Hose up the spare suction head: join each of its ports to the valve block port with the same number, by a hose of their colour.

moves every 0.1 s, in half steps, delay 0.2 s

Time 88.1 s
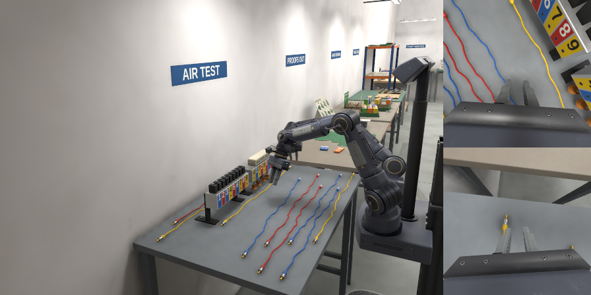C516 R603668764517592534593496464024e655593698 L551657638468592480453503588024e623574598

R483520516506516501500 L474514493501488506500
R493508508504508501500
L498500498
hold
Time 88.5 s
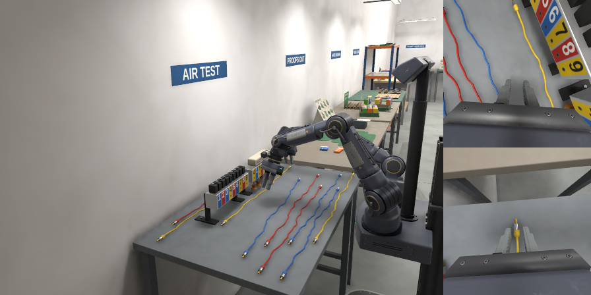C516 R598675769522591536586499449024e647605701 L543661637465591476443500582024e619578603

hold
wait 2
L503498497
R503496497
hold
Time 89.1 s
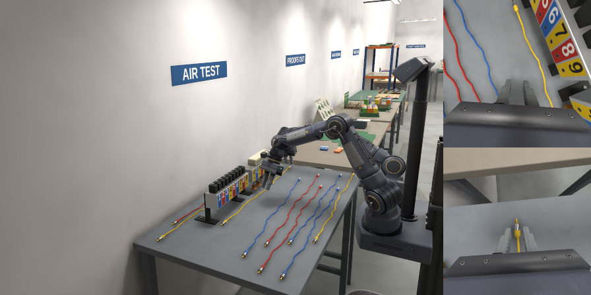C516 R598674770522590537586500449024e646606701 L543661637465591476443500582024e619578603

hold
R502498500
hold
R502508500
R502526500500502500500
R502536500 L502498500
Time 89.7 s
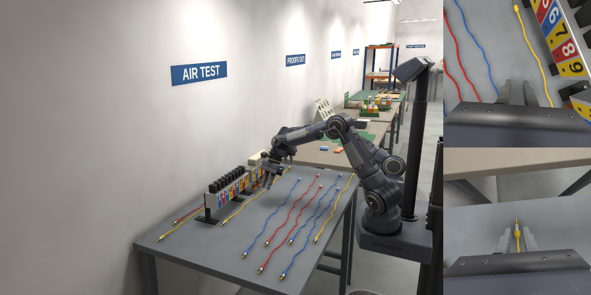C516 R598674770522590537586500449024e646605701 L543661637465591476443500582024e619578603

R502534498500502500500
R502526498
R502518500 L502498498
R502512500
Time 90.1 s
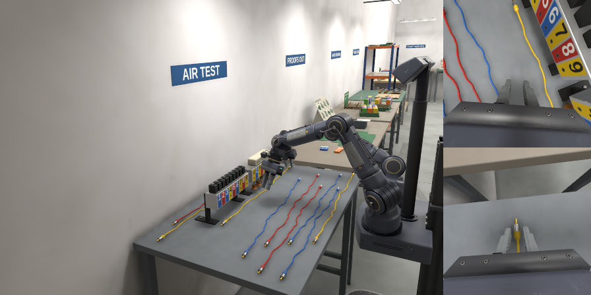C516 R598681770523590536585500448024e645608701 L543661637465591476443500582024e619578603

hold
hold
R502502498500500500476
hold
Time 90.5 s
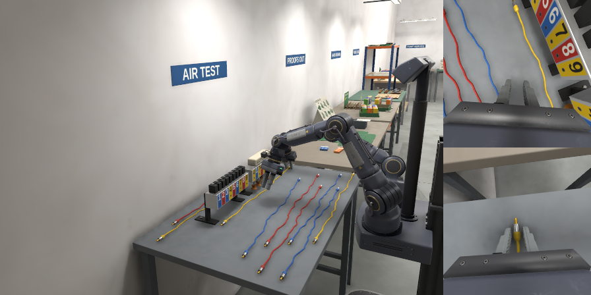C516 R598683770522590536585500448024e645609702 L543661637465591476443500582024e619578603

hold
hold
hold
hold
R509492494
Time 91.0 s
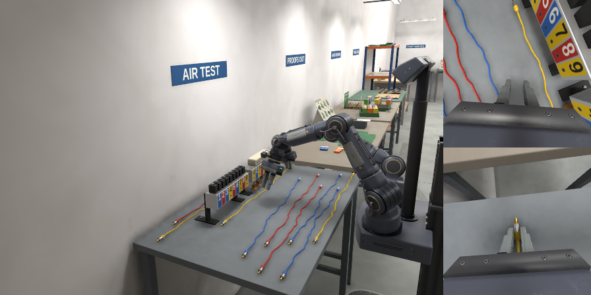C516 R598683770523590536585500448013e644609701 L543661637465591476443500582024e619578603

R518474490
R535454482502498500500
R554440474504494499500
R571438468504492499500
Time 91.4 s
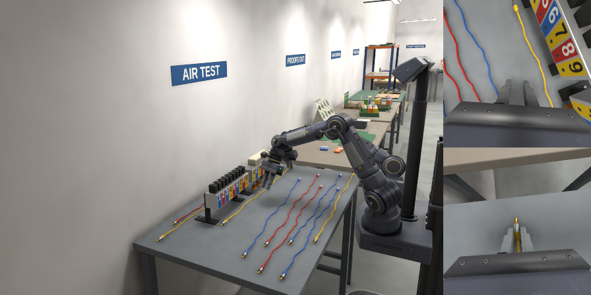C516 R601680769522590537585500448013e646606701 L543661637465591476443500582024e619578603

R579440467505490497500
R583444466505490497500
R582444464505490497500
R584444464505490497500
